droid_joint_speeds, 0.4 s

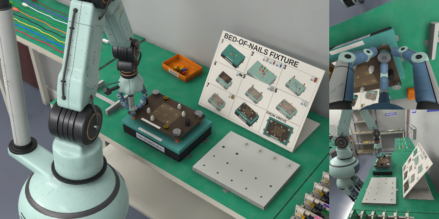R joints -18 14 136 -7 23 -17, 300 104 909, 0 0 -100, 75 66 0, 32, tips 0 -24 147, 21 12 147, -20 12 146. Torso joints 281. Base. Camera -673 -949 2081, 56 52 -64, 65 -76 -5

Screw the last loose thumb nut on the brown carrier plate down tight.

[0.00, 0.00, 0.00, 0.02, -0.01, -2.22, 0.78, 0.000, 0.000, 0.000, 0.000, 0.000, 0.000, 0.000, 0.000, 0.000, 0.000, 0.000, 0.000, 0.000]
